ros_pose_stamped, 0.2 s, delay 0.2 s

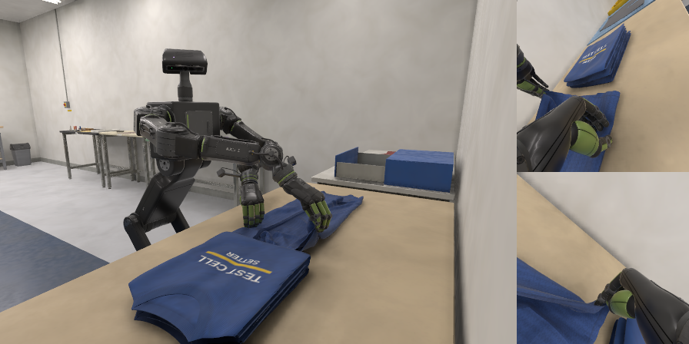R 715 -212 887, 10 0 -99, 99 5 10, 0, tips 9 66 115, 20 42 122, 4 76 126, -13 74 121, -27 76 109. L 455 -157 817, 5 -7 -100, -64 76 -9, 14, tips 15 -32 125, 21 -61 126, 4 -61 125, -12 -62 122, -27 -64 109. Base. Camera 1008 -949 1202, -53 82 -21, 84 54 0
right_pose: {position: {x: 0.7147, y: -0.2118, z: 0.8866}, orientation: {x: 0.688, y: 0.724, z: 0.036, w: 0.035}}
right_gripper: {position: 0.0000}
right_thumb: {thumb_x: 0.0089, thumb_y: 0.0661, thumb_z: 0.1147}
right_index: {index_x: 0.0205, index_y: 0.0422, index_z: 0.1223}
right_middle: {middle_x: 0.0039, middle_y: 0.0757, middle_z: 0.1258}
right_ring: {ring_x: -0.0127, ring_y: 0.0744, ring_z: 0.1212}
right_little: {little_x: -0.0274, little_y: 0.0761, little_z: 0.1091}
left_pose: {position: {x: 0.4546, y: -0.1574, z: 0.8167}, orientation: {x: -0.341, y: 0.939, z: -0.042, w: 0.014}}
left_gripper: {position: 0.0141}
left_thumb: {thumb_x: 0.0150, thumb_y: -0.0322, thumb_z: 0.1246}
left_index: {index_x: 0.0206, index_y: -0.0613, index_z: 0.1256}
left_middle: {middle_x: 0.0043, middle_y: -0.0612, middle_z: 0.1254}
left_ring: {ring_x: -0.0125, ring_y: -0.0622, ring_z: 0.1215}
left_little: {little_x: -0.0274, little_y: -0.0636, little_z: 0.1095}
base: {forward: 0.0000, left: 0.0000, turn_left: 0.000}

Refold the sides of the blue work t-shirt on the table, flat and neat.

right_pose: {position: {x: 0.7037, y: -0.2126, z: 0.8924}, orientation: {x: 0.688, y: 0.724, z: 0.031, w: 0.028}}
right_thumb: {thumb_x: 0.0193, thumb_y: 0.0775, thumb_z: 0.1080}
right_index: {index_x: 0.0187, index_y: 0.0317, index_z: 0.1170}
right_middle: {middle_x: 0.0039, middle_y: 0.0736, middle_z: 0.1253}
right_little: {little_x: -0.0275, little_y: 0.0768, little_z: 0.1090}
left_pose: {position: {x: 0.4548, y: -0.1573, z: 0.8157}, orientation: {x: -0.341, y: 0.939, z: -0.041, w: 0.014}}
left_gripper: {position: 0.0148}
left_thumb: {thumb_x: 0.0150, thumb_y: -0.0323, thumb_z: 0.1248}
left_index: {index_x: 0.0217, index_y: -0.0613, index_z: 0.1248}
left_middle: {middle_x: 0.0046, middle_y: -0.0630, middle_z: 0.1263}
left_ring: {ring_x: -0.0125, ring_y: -0.0622, ring_z: 0.1216}
left_little: {little_x: -0.0272, little_y: -0.0644, little_z: 0.1095}
base: {forward: -0.0002, left: 0.0002, turn_left: 0.000}
